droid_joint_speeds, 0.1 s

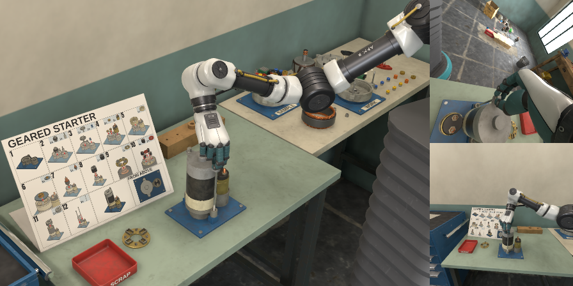R joints 41 23 71 58 -108 -76, 527 -308 206, 0 0 -100, 14 99 1, 1, tips 15 38 124, 24 54 125, 6 54 125, -10 42 56, -22 41 51. Torso joints 449. Base. Camera 1203 754 1107, -44 -70 -56, -86 50 5

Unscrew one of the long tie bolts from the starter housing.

[-0.15, 0.05, 0.22, 0.09, 0.17, 0.38, 0.97, 0.000, -0.032, 0.001, 0.001, 0.032, 0.001, 0.000, 0.030, 0.000, 0.000, 0.000, 0.000, 0.000, 0.000, 0.000, 0.000, 0.000, 0.000, 0.00]
